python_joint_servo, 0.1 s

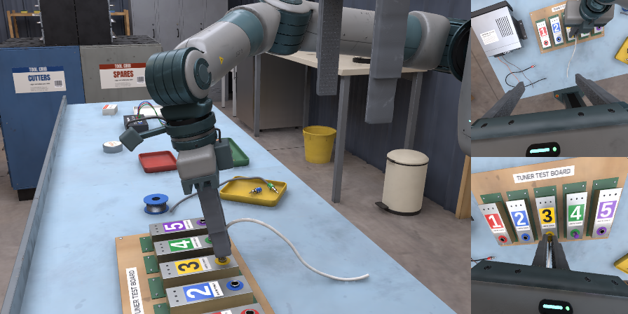R joints 99 -5 -109 55 -60 84 -117, 652 101 68, -21 3 -98, -14 -99 0, 10. L joints 127 43 -99 106 120 -98 63, 526 231 316, 0 0 -100, 0 -100 0, 128. Torso joints 683. Camera 739 696 417, -17 -93 -33, -98 18 0
right.servo_j([1.736, -0.091, -1.910, 0.961, -1.040, 1.473, -2.036])
right.gripper.move(0.010)
left.servo_j([2.209, 0.756, -1.730, 1.851, 2.090, -1.716, 1.096])
left.gripper.move(0.128)
torso.move(0.683)

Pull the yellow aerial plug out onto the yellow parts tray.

right.servo_j([1.773, -0.092, -1.888, 0.945, -1.022, 1.517, -2.040])
right.gripper.move(0.000)
left.servo_j([2.208, 0.757, -1.731, 1.852, 2.088, -1.714, 1.096])
